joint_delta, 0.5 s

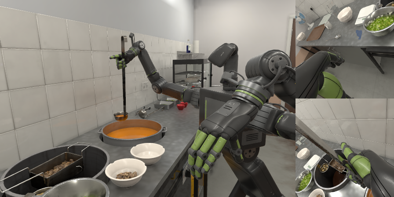R joints 105 65 -38 74 94 -101 65, 455 -397 478, 23 79 -57, 90 -39 -19, 0, tips 62 98 79, 22 35 64, 5 37 70, -11 38 76, -29 43 46. L joints 115 84 -77 105 89 -92 21, 411 433 289, 0 0 -100, -100 0 0, 96, tips 15 12 123, 21 -106 124, 4 -106 125, -13 -107 122, -28 -104 102. Torso joints 443. Camera 667 768 510, -29 -94 -19, -95 31 -3

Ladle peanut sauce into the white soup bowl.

R505497497500494496497500t503498501i500502497m500502496r500500497l500500500 L500500500500500500500500
